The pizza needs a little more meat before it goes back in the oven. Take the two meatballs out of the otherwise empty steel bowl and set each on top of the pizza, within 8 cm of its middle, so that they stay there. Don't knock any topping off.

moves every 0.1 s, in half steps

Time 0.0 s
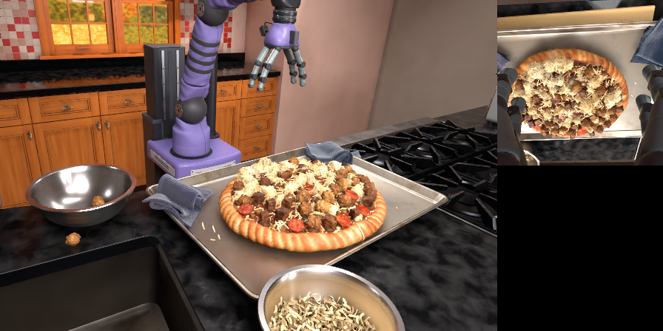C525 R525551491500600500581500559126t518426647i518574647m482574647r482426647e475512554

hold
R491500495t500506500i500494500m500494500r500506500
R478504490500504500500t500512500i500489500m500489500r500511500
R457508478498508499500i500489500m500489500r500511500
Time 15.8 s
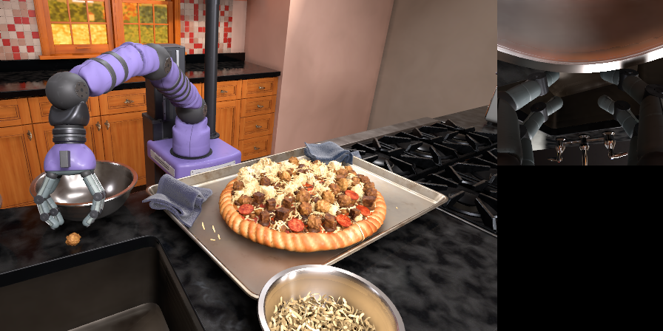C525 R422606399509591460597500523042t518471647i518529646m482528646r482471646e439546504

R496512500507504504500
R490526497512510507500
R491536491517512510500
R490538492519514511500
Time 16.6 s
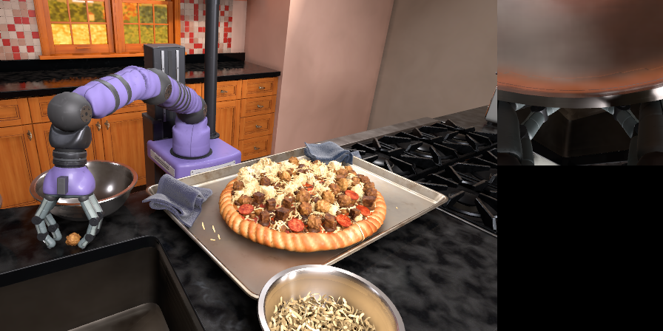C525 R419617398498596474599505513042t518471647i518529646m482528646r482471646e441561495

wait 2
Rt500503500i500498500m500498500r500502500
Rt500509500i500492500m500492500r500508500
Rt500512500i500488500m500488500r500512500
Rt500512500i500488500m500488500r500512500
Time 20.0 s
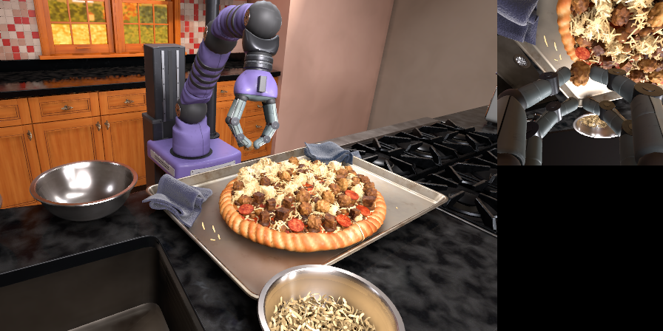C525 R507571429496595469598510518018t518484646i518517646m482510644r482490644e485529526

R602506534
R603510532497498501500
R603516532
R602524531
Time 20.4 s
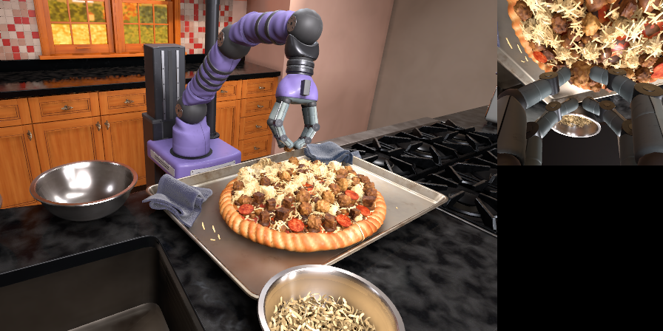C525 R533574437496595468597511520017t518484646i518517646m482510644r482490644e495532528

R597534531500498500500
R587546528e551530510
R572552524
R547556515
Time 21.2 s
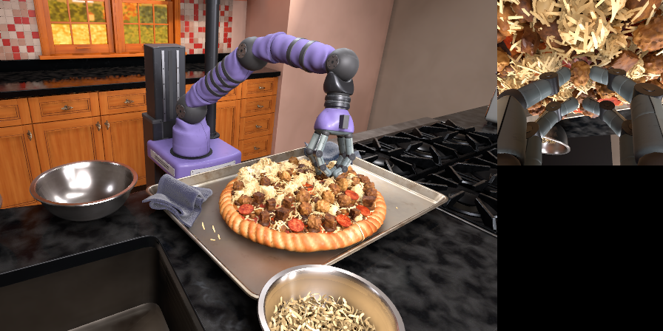C525 R556593444496594468597511521017t518484646i518517646m482510644r482490644e508539531

R498502499
hold
R500500500
R500500500499500502500t500504499i500495498
Rt500501500i500498500
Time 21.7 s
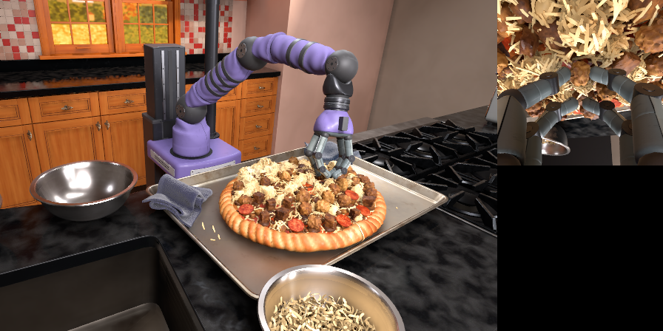C525 R556594444496594467597512521018t518484646i518517646m482510644r482490644e508540531

R500500500t500499500i500501500m500501500r500499500
Rt500499500i500501500m500502500r500498500
R500496500t500498500i500502500m500503500r500497500
R499480502t500498500i500503500m500503500r500497500
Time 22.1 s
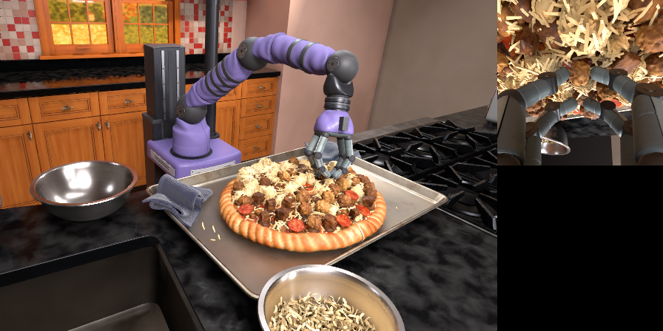C525 R556594444495594467597512521021t518482647i518519646m482511644r482488644e508540531

R498462503t500494500i500506500m500508501r500492501
R493434508t500490500i500510500m500514502r500486502
R490414513i500508500m500514502r500487502
R484410521i500505500m500511502r500490502
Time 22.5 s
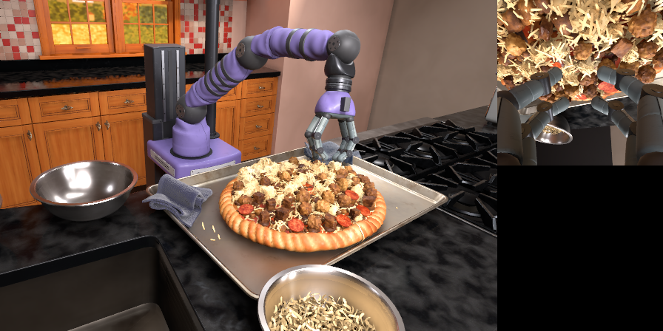C525 R555580446496594467597512521038t518473647i518527646m482523645r482477645e507539530

R479420525r500494501
R481440522
R487462516
R493482508
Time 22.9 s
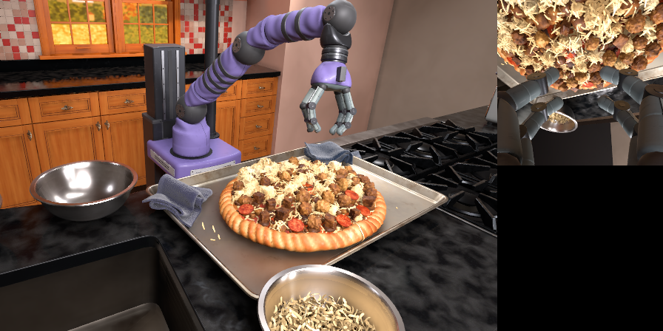C525 R551567450495594467597512521042t518471647i518529646m482528646r482472646e504536532

Rm500501500
hold
hold
hold
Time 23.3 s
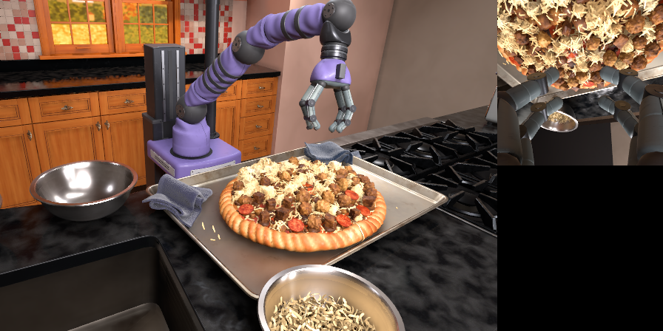C525 R551566450495594467597512521042t518471647i518529646m482529646r482471646e504535532

hold
hold
hold
hold
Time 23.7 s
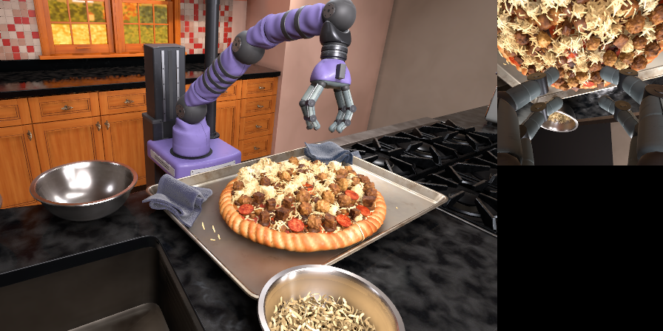C525 R551566450495594467597512521042t518471647i518529646m482529646r482471646e504536532

done
